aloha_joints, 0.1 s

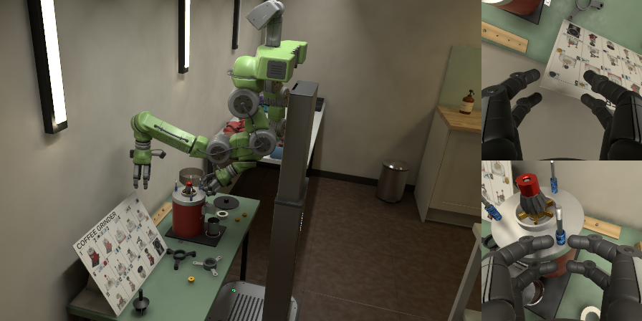R joints -75 -53 30 103 111 60 -32, 298 8 917, 74 35 -58, 42 -91 0, 15, tips 19 -16 131, 18 15 131, -18 13 130, -18 -13 130. L joints 11 -29 89 52 126 140 46, 465 272 1053, 5 2 -100, -35 94 0, 57, tips 19 36 147, 18 -37 147, -18 -37 147, -18 37 147. Torso joints 838. Base. Camera -260 1602 1811, 21 -89 -40, -96 -26 7
[0.187, -0.508, 1.556, 0.903, 2.194, 2.440, 0.797, 0.45, 0.019, 0.036, 0.147, 0.018, -0.037, 0.147, -0.018, -0.037, 0.147, -0.018, 0.037, 0.147, -1.311, -0.933, 0.519, 1.798, 1.935, 1.051, -0.554, 0.12, 0.019, -0.016, 0.131, 0.018, 0.015, 0.131, -0.018, 0.013, 0.130, -0.018, -0.013, 0.130, 0.838, 0.000, 0.000, 0.000]

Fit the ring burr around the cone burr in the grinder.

[0.187, -0.508, 1.556, 0.903, 2.194, 2.440, 0.797, 0.45, 0.019, 0.036, 0.147, 0.018, -0.037, 0.147, -0.018, -0.037, 0.147, -0.018, 0.037, 0.147, -1.311, -0.933, 0.519, 1.798, 1.935, 1.051, -0.554, 0.13, 0.019, -0.016, 0.131, 0.018, 0.016, 0.131, -0.018, 0.016, 0.131, -0.018, -0.016, 0.130, 0.838, 0.000, 0.000, 0.000]
